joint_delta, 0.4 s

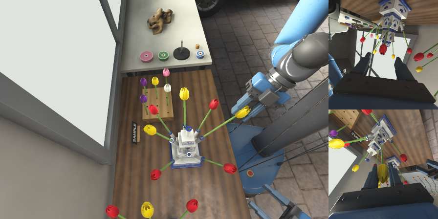R joints -42 -5 141 -19 -106 -15, 393 -31 1155, 55 7 -83, -62 70 -35, 30. L joints 38 -3 80 77 -104 -105, 406 204 994, 35 -92 -15, 93 36 -4, 67. Torso joints 840. Base. Camera 665 121 1618, -11 -48 -87, -94 33 -7

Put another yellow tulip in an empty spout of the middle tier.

R511493483508526500498 L500500500500500500500 B500500500
